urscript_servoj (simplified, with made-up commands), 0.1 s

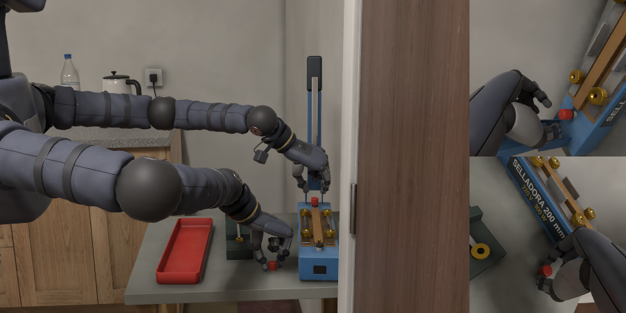R joints 83 34 -103 99 -136 54 -112, 590 -81 15, 4 1 -100, 96 27 4, 6, tips 15 32 124, 15 62 126, 6 45 62, -10 43 56, -22 42 51. L joints 81 20 -81 69 43 -63 19, 738 118 110, 23 37 -90, -88 47 -3, 15, tips 15 -25 124, 15 -68 125, 6 -44 74, -10 -41 66, -21 -39 59. Torso joints 680. Base. Camera 374 -1163 525, 13 96 -24, 99 -14 -2
right: servoj([1.4500, 0.5925, -1.7947, 1.7302, -2.3743, 0.9408, -1.9537])
right: rq_move(238)
right: set_thumb([0.015, 0.032, 0.124])
right: set_index([0.015, 0.062, 0.126])
right: set_middle([0.006, 0.045, 0.062])
right: set_ring([-0.010, 0.043, 0.056])
right: set_little([-0.022, 0.042, 0.051])
left: servoj([1.4090, 0.3556, -1.4188, 1.1969, 0.7519, -1.1017, 0.3359])
left: rq_move(214)
left: set_thumb([0.015, -0.025, 0.124])
left: set_index([0.015, -0.068, 0.125])
left: set_middle([0.006, -0.044, 0.074])
left: set_ring([-0.010, -0.041, 0.066])
left: set_little([-0.021, -0.039, 0.059])
set_torso([0.680])
set_base([0.000, 0.000, 0.0000])

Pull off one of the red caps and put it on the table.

right: servoj([1.4457, 0.5917, -1.7973, 1.7279, -2.3793, 0.9393, -1.9518])
right: rq_move(223)
right: set_thumb([0.015, 0.027, 0.124])
right: set_index([0.015, 0.066, 0.125])
right: set_middle([0.006, 0.045, 0.063])
right: set_ring([-0.010, 0.043, 0.057])
left: servoj([1.4092, 0.3541, -1.4187, 1.1938, 0.7528, -1.1008, 0.3344])
left: rq_move(215)
left: set_index([0.015, -0.067, 0.125])
left: set_ring([-0.010, -0.041, 0.065])
set_base([0.000, 0.000, -0.0005])
